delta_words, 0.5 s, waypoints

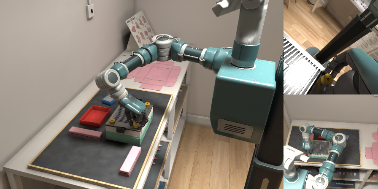R -12 629 915, 0 100 0, 99 0 -12, 19, tips 16 29 125, 24 63 125, 6 62 125, -10 43 56, -22 42 51. Base. Camera 743, 1 48 88, 100 -2 0

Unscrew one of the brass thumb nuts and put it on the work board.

R right 2 up 3 away 1 tipaway 1 cw 56 open 12t500493500i500507500m500509500r500499502l500499501 B500500500
